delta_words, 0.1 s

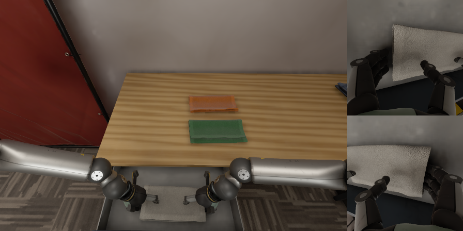R 96 752 154, -32 95 -1, 95 32 -1, 70, tips 0 -45 145, 23 47 146, 0 43 146, -23 47 146. L -116 754 158, 33 95 0, 95 -33 0, 73, tips 0 45 145, 23 -43 147, 0 -46 146, -23 -46 146. Base. Head 0 49. Camera 1443, 0 75 66, 100 0 0

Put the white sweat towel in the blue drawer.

R right 6 down 1 tipaway 0t500500500i500503501m500501500r500502501 L left 6 up 1 tipaway 0 open 3t500501500i500500500m500497500r500498501 B500500500 E500501
